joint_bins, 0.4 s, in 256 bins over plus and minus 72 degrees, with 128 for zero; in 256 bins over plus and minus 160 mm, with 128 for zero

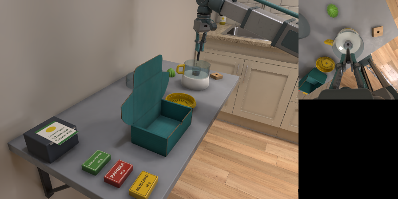R joints 14 105 120 92 0 -105 25, 680 -157 1082, 0 0 -100, -63 -78 0, 11. Torso joints 650. Base. Camera 333 935 1408, 43 -76 -49, -86 -51 2

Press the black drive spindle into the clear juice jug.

128 126 127 127 128 130 128 0 128 128 128 128
